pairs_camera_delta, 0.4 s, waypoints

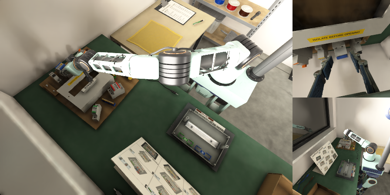R -429 -161 759, -72 -5 69, -44 80 -40, 56. Base. Camera 755, 6 -42 -91

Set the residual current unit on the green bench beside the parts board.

position x=-50 y=-10 z=+38 rotation rx=+0.3 ry=-0.4 rz=-0.3 | base forward=+0 left=+0 turn_left=+0.0
